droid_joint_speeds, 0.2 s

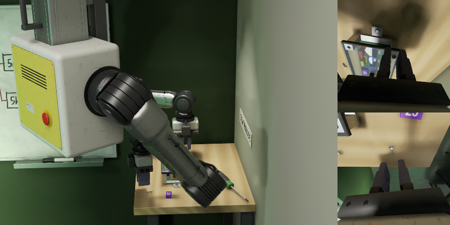R joints 37 9 -82 112 39 -104 -64, 279 58 51, 0 0 -100, -42 -91 0, 20. L joints 53 30 -70 85 59 -87 -75, 548 164 68, 0 0 -100, 82 -58 0, 15. Torso joints 456. Base. Camera -624 -1296 884, 56 75 -34, 80 -61 -2

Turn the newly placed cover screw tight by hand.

[0.00, 0.00, 0.00, 0.00, 0.00, 0.00, 0.00, 0.78, -0.20, -0.07, 0.33, 0.00, -0.21, -0.19, 1.92, 0.84, 0.000, 0.000, 0.000, 0.00]
